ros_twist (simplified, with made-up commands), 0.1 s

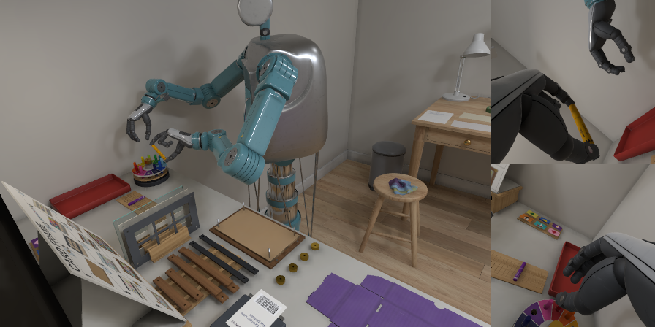R 561 -25 1029, -3 27 -96, 86 49 11, 24, tips 15 27 125, 24 67 125, 7 66 126. L 470 116 1024, 81 -2 -58, -56 26 -79, 44, tips 15 -6 125, 15 -86 126, 7 -45 63. Base. Camera 234 1212 1496, -6 -89 -46, -99 11 -8

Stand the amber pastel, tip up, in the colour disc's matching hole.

right_twist: {linear: {x: -0.066, y: 0.131, z: 0.126}, angular: {x: 0.35, y: 0.12, z: 1.19}}
right_gripper: {position: 0.024}
right_thumb: {thumb_x: 0.000, thumb_y: 0.000, thumb_z: 0.000}
right_index: {index_x: 0.000, index_y: 0.000, index_z: 0.000}
right_middle: {middle_x: 0.000, middle_y: 0.000, middle_z: 0.000}
left_twist: {linear: {x: 0.019, y: -0.048, z: 0.039}, angular: {x: 0.01, y: -0.37, z: -0.39}}
left_gripper: {position: 0.029}
left_thumb: {thumb_x: 0.000, thumb_y: 0.000, thumb_z: 0.000}
left_index: {index_x: 0.000, index_y: 0.000, index_z: 0.000}
left_middle: {middle_x: 0.000, middle_y: 0.000, middle_z: 0.000}
cmd_vel: {linear: {x: 0.000, y: 0.000}, angular: {z: 0.00}}
